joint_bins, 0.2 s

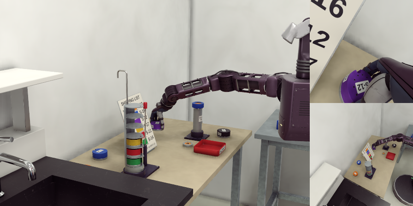R joints 88 45 -104 59 60 -60 72, 639 -393 81, 0 0 -100, 71 -71 0, 62, tips 13 4 106, 17 78 106, 4 78 105, -10 75 102, -23 74 92. Torso joints 606. Base. Camera 391 1507 678, 13 -96 -24, -99 -14 0

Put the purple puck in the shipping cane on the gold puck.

128 128 128 128 128 127 128 148 128 128 128 128 128 128 128 128 128 128 128 128 128 128 128 144 128 128 128
